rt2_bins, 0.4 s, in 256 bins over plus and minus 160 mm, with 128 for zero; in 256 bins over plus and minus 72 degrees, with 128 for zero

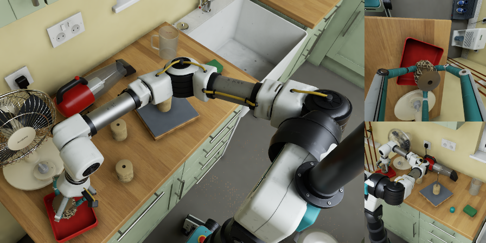R 478 287 79, 21 29 -94, 55 76 35, 53, tips 0 -32 199, 29 17 199, -28 17 199. Camera 82 339 995, 28 -48 -83, -78 -61 9

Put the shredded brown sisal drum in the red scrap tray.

0 128 128 110 128 128 128 199 128 128 128 128 128 128 128 128 128
